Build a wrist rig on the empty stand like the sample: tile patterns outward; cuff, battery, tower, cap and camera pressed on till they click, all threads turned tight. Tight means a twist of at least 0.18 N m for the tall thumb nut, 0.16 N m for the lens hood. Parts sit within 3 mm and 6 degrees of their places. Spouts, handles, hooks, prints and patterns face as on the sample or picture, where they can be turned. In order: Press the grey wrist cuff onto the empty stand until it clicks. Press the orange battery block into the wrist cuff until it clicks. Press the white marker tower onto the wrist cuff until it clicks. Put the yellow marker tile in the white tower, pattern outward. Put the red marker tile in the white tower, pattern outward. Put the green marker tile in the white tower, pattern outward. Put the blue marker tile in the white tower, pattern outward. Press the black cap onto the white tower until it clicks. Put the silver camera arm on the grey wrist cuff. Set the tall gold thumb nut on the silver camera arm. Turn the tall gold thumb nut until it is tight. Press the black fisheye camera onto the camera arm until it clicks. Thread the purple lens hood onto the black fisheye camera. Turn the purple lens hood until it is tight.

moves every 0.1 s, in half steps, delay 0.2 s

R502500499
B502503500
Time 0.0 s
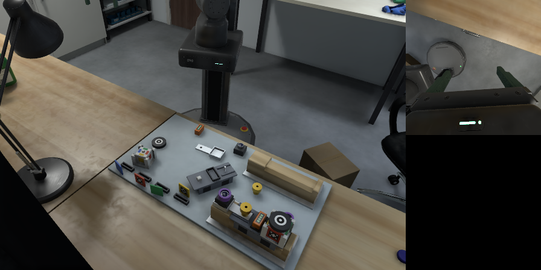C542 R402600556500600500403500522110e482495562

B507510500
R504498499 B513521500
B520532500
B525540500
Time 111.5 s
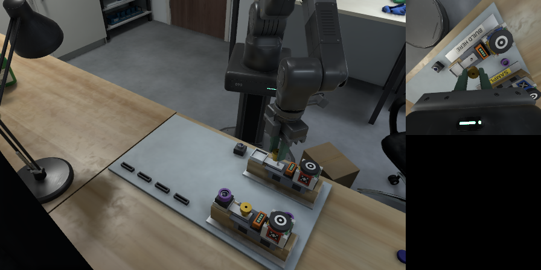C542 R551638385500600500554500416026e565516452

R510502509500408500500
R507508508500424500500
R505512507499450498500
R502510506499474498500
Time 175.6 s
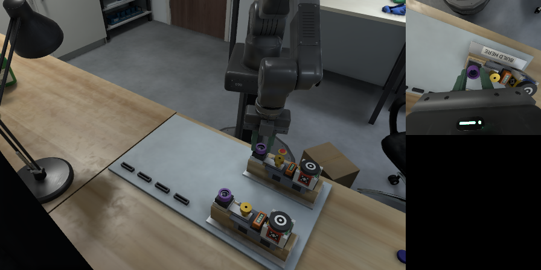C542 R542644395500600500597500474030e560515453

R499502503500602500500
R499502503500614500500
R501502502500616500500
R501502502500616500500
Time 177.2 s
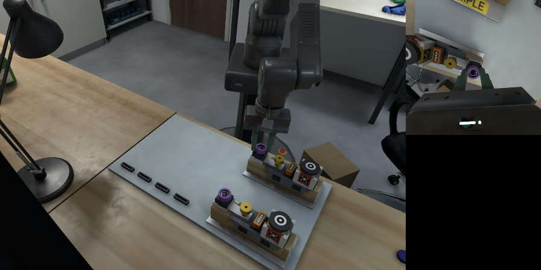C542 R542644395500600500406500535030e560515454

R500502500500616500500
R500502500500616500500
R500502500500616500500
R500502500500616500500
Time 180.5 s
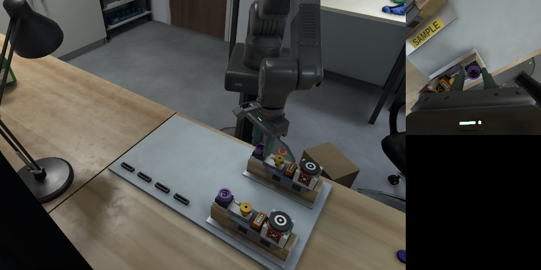C542 R542644395500600500435500576040e560515453

R501498502500386500500
R499500503500386500500
R499500503500386500500
R499498503500386500500
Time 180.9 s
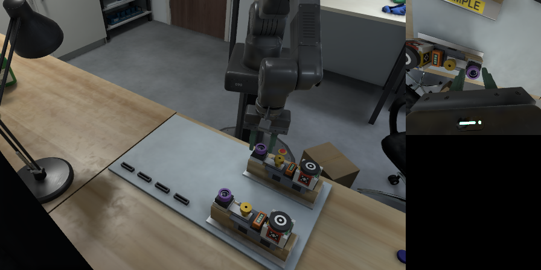C542 R542644395500600500400500501040e560515454

R500498500500386500500
R500498500500386500500
R500500500500386500500
R499498503500386500500
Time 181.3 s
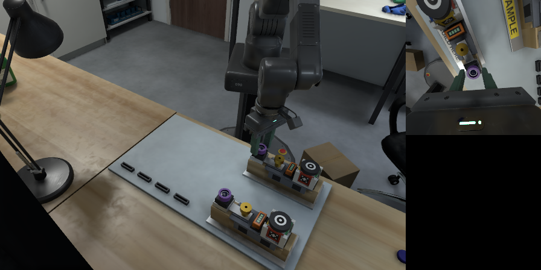C542 R542644395500600500433500425040e560515454

R499498503500386500500
R501498502500386500500
R500500500500386500500
R500500500500386500500
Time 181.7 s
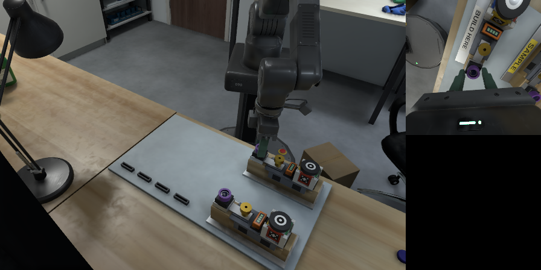C542 R542644395500600500512500401040e560515454

R501498502500386500500
R501498502500390500500
R501498502500410500500
R501498502500436500497
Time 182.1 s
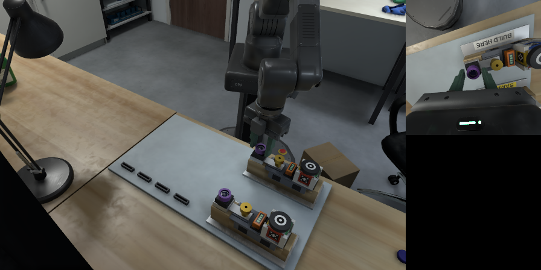C542 R542644395500600500583500444040e560515453

R501498502500466500500
R501498502500488500500
hold
R498500501500500500497
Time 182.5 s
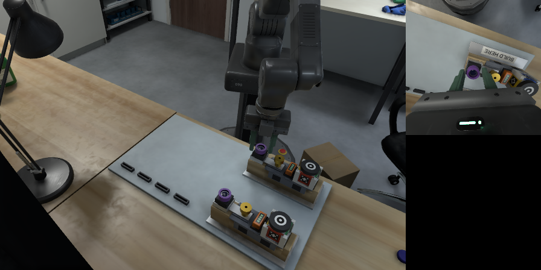C542 R542644395500600500598501481037e560515453

hold
R501498502500502500497
R501498502
R501498502500500500497
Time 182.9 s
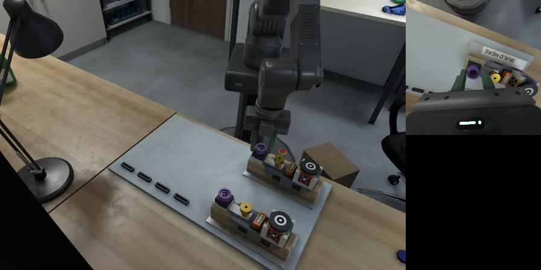C542 R542644395500600501598501481031e560515453

hold
hold
hold
R501500502499524498500
R499500503497550499500
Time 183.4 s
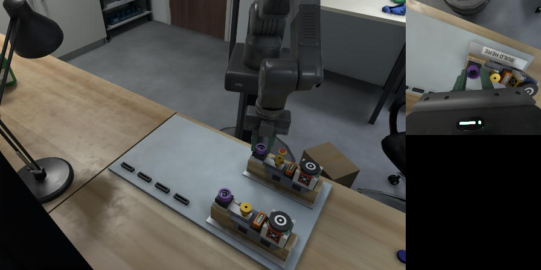C542 R542644395499600501598501481031e560515453

R499500503498580501500
R501500502500602500500
R501500502500612500500
R501500502500614500500
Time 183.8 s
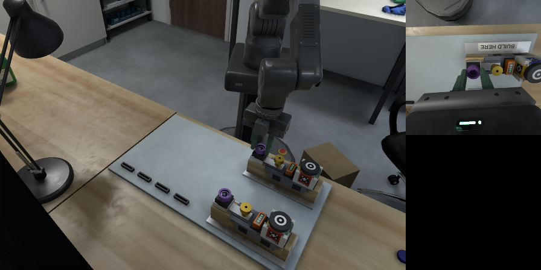C542 R542644395500600500573500432031e560515453

R501500502500614500500
R501502502500614500500
R501502502500614500500
R501502502500614500500
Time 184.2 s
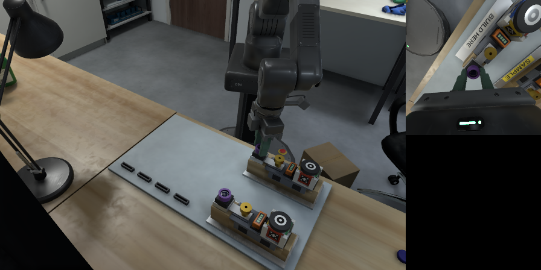C542 R542644395500600500497500400031e560515453

R501502502498614501500
R503502501498614501500
R503502501500614500500
R503502501500614500500
